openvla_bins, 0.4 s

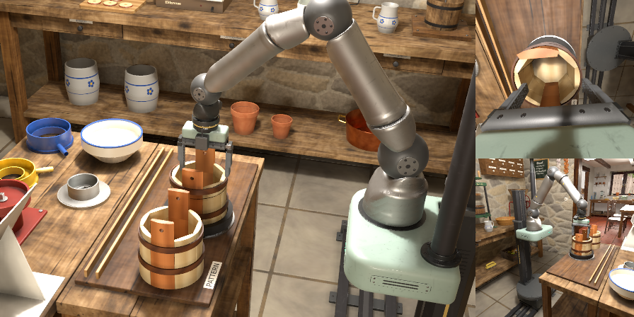R -86 25 1665, -4 86 50, 98 13 -15, 110. Base. Camera 1042, 4 -86 -50

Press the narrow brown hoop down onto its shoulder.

129 128 129 128 129 129 255 128 128 128
